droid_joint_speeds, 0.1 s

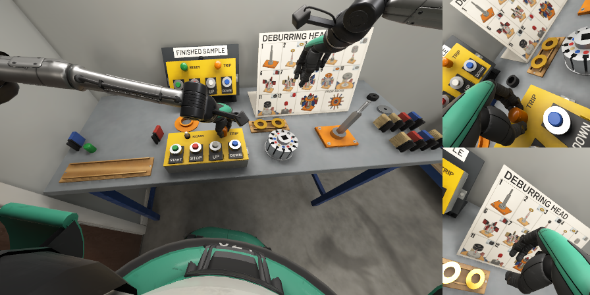R joints 113 47 -103 98 72 -65 56, 595 -168 202, 0 1 -100, 100 1 0, 25, tips 15 27 125, 24 67 126, 6 67 126, -10 40 66, -21 39 59. L joints 107 44 -115 123 49 -57 79, 458 60 73, 0 -2 -100, -96 29 -1, 18, tips 16 -30 124, 23 -63 125, 6 -63 124, -10 -43 56, -22 -42 51. Torso joints 262. Base. Head 9 49. Camera 121 11 464, 56 10 -82, 15 -99 -2

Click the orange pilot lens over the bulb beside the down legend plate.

[0.00, 0.00, 0.00, -0.01, 0.00, 0.00, 0.00, 0.74, 0.000, 0.000, 0.000, 0.000, 0.000, 0.000, 0.000, 0.000, 0.000, 0.000, 0.000, 0.000, 0.000, 0.000, 0.000, -0.03, 0.00, -0.01, -0.02, -0.02, 0.02, 0.00, 0.81, -0.026, 0.314, 0.131, 0.030, -0.170, 0.059, 0.002, -0.139, 0.060, 0.000, 0.000, 0.000, 0.000, 0.000, 0.000, 0.001, 0.000, 0.000, 0.00, 0.00, 0.00]
